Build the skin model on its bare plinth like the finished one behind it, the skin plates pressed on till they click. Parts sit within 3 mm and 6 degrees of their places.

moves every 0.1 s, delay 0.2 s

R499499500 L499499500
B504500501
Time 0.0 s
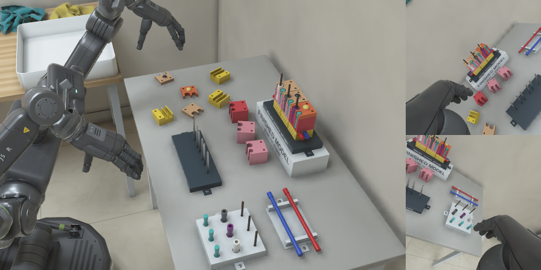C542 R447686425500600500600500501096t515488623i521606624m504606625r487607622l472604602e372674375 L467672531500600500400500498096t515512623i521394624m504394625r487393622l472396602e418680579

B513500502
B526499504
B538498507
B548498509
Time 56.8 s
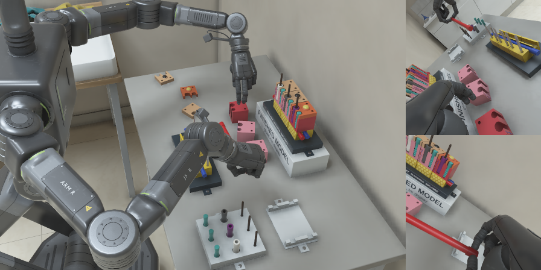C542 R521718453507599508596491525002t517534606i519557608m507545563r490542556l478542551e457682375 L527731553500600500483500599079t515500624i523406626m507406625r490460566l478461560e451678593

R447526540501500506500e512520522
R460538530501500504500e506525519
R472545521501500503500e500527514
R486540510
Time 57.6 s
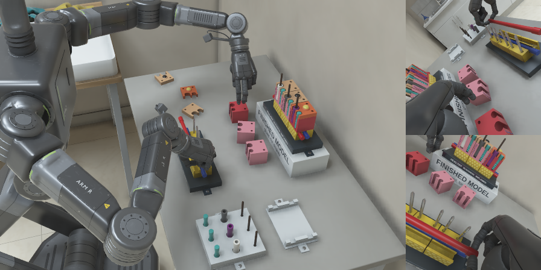C542 R495738474498600509597500524002t517534606i519557608m507545563r490542556l478542551e460695384 L527731553501600500483500599079t515500624i523406626m507406625r490460566l478461560e451678593

hold
hold
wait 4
R499502500497503499500
R499505501494506498500t503514493i503484489r500501500
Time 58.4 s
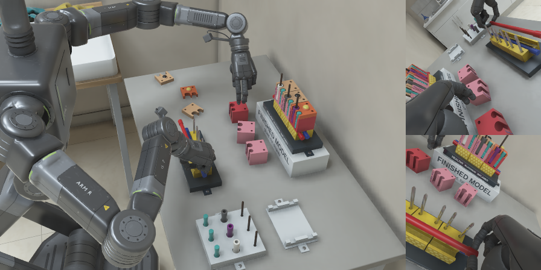C542 R495739473498600509597500524002t517534606i519557608m507545563r490542556l478542551e459696384 L527731553500600500483500599079t515500624i523406626m507406625r490460566l478461560e451678593

R498507501 L499499499
R499508500497502499500
R499508499497501499500
R499508500495500499500
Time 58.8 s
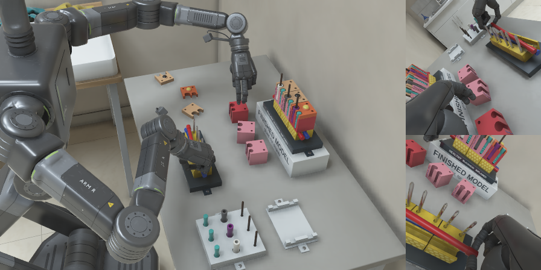C542 R495742474500600504598499519002t518534606i518557608m507545563r490543556l478542551e461698387 L527731553500600500483500599079t515500624i523406626m507406625r490460566l478461560e451678593

R499506500495498499500 L499498499
R499504500497496500500
R500501500500494500500
R500501500501493500500
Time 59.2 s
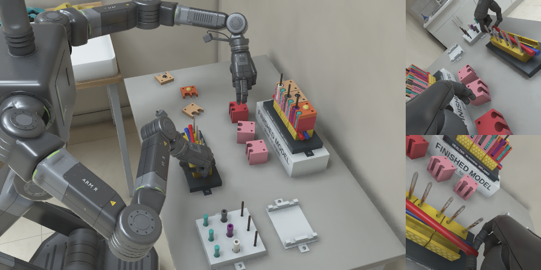C542 R495745473501600498598499521002t519534606i518557608m507545563r490543556l478542551e461699390 L527731553500600500483500599079t515500624i523406626m507406625r490460566l478461560e451678593

R500501499501494500500
R500501499501495499500
R499501499503497493500
R498501499506499487500
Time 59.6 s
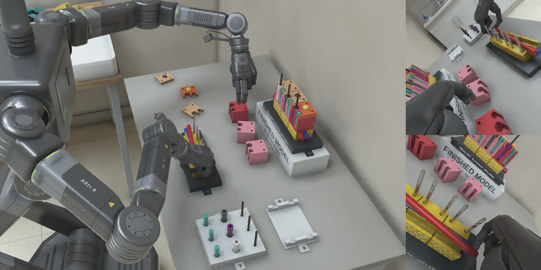C542 R495746474501600500596499529002t520534606i518557608m507545563r490543556l478542551e460698387 L527731553501600500483500599079t515500624i523406626m507406625r490460566l478461560e451678593

R497502499508501483500t499514493e485511488
R498502499508501482500
R498502499508499481500
R498503499508498481500
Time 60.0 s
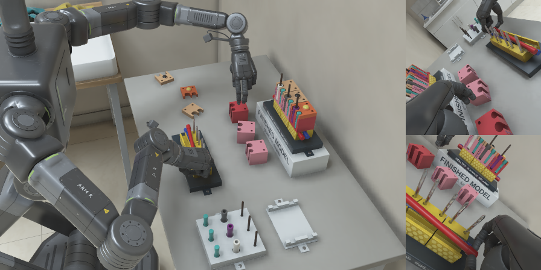C542 R496746474520598508593478528002t519534606i518557608m507545563r490543556l478542551e455702383 L527731553501600500483500599079t515500624i523406626m507406625r490460566l478461560e451678593

R498503499509498481500
R499503499509499481500
R499503499509499481500
R498502499507499483500e483513496
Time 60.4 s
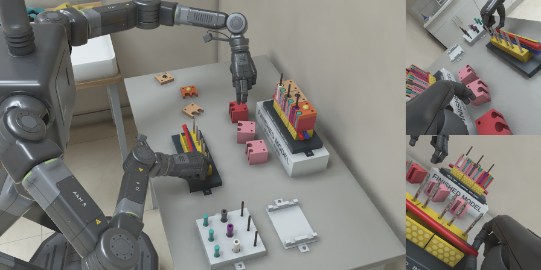C542 R496747474543588519584453526002t518534606i518557608m507545563r490543556l478542551e447708379 L527731553500600500483500599079t515500624i523406626m507406625r490460566l478461560e451678593

R498502499505499489500
hold
R500499500
hold
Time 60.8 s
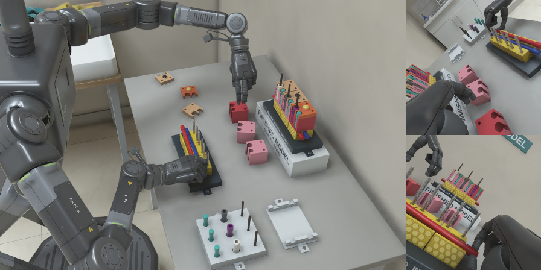C542 R496748474556579526576439523002t518534606i518557608m507545563r490543556l478542551e442712378 L527731553500600500483500599079t515500624i523406626m507406625r490460566l478461560e451678593

hold
hold
Rt501510495i503488492 L499506500
R499498499t500504499i501495498 L499514500
R498498499t500499500i500501500 L499519499
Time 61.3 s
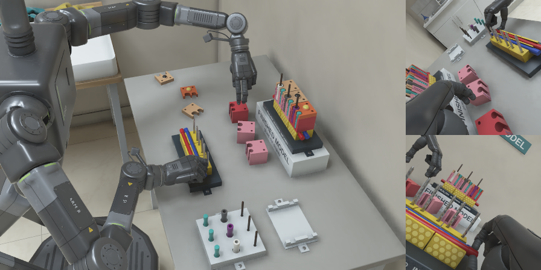C542 R496748474556579526575439523002t518534606i518557608m507545563r490543556l478542551e442712378 L527731553501600500483500599079t515500624i523406626m507406625r490460566l478461560e451678593

R498497499t500499500i500501500 L500517499e501505497
R496495499t500498499i500502499 L500511500501500500500
R495492498t500497500i500502499
R492489496t500494500i499507499m500500502r500499501l500499501
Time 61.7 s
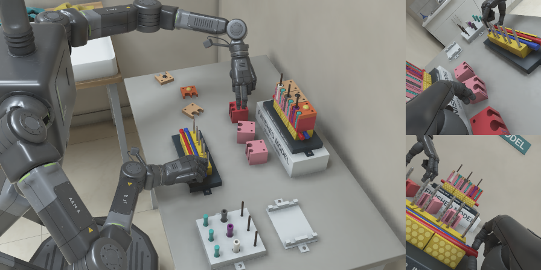C542 R496747474556579526575439523004t517533607i518559609m507545563r490543556l478542551e442712378 L527738553500600500483500599079t515500624i523406626m507406625r490460566l478461560e452680592

R491487495t500496500m500499506r500500503
R493485496t500499500i499504500m500498507r500499504l501498505
R498483496499500500500i500501500m500499507r500499503l501499504
R509482491498498503500m500500505r500498506l501498504
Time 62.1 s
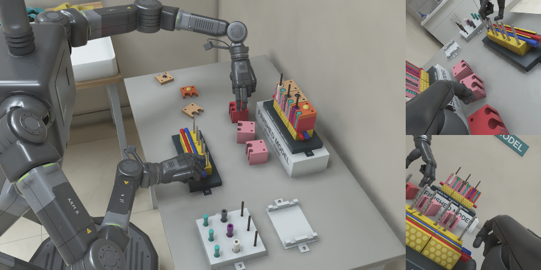C542 R493743473556579526575439523012t517527606i517565608m507544567r490543558l478541552e441710376 L527739553500600500483500599079t515500624i523406626m507406625r490460566l478461560e452680592

R519482481496496507500l500499505e507465481 L499499499
R530484466493494513500m500501502r500499504e504448471
R533486454491492517500r500500502l501500502e498439467
R530487447490491519500l501501501e491438468
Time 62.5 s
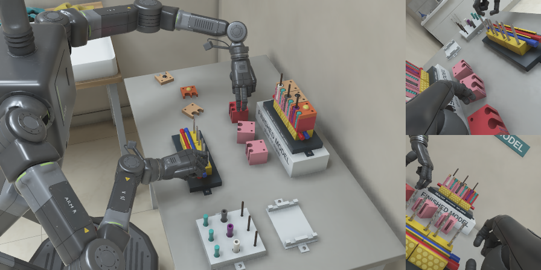C542 R496738470553581525577442526011t517528606i518565608m507543573r490541564l479539557e443704372 L527739553500600500483500599079t515500624i523406626m507406625r490460566l478461560e452680592

R522488444490490519500r500500501e486442473
R512489444489491518500
R504490444489491517500
R495491446489491516500
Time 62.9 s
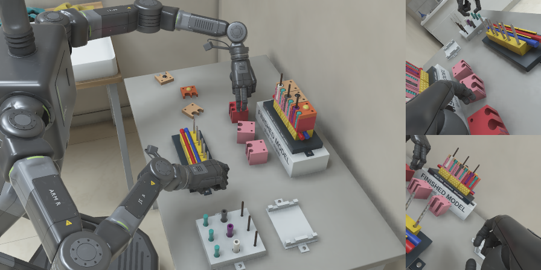C542 R508734448527595517584468544011t517528606i518565608m507544574r490541566l479539560e438677359 L527739553500600500483500599079t515500624i523406626m507406625r490460566l478461560e452680592

R489491449489491515500
R486493460491493512500
R487495473493495509500
R492497487
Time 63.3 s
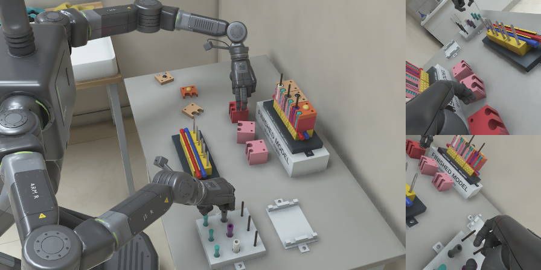C542 R506731427506600504583492556011t517528606i518565608m507544574r490540566l479539560e430668353 L527739553500600500483500599079t515500624i523406626m507406625r490460566l478461560e452680592

hold
hold
R499499501500499500500
hold
